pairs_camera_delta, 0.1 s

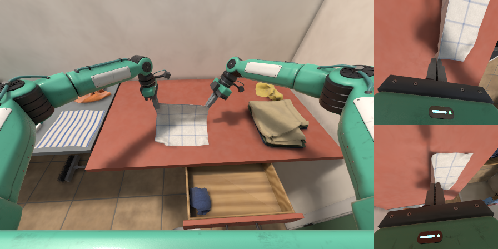R 110 -101 750, -51 70 49, 25 67 -70, 2. L -147 -94 748, 18 69 70, 2 71 -71, 2. Base. Head 0 48. Camera 1444, 0 -66 -75

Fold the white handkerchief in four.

R: position x=+1 y=+12 z=-6 rotation rx=+4.5 ry=+0.0 rz=+0.0 grip=+2 | L: position x=-1 y=+11 z=-6 rotation rx=+4.5 ry=+0.0 rz=+0.0 grip=-1 | base forward=+0 left=+0 turn_left=+0.0 | head pan=-0.1 tilt=+0.0
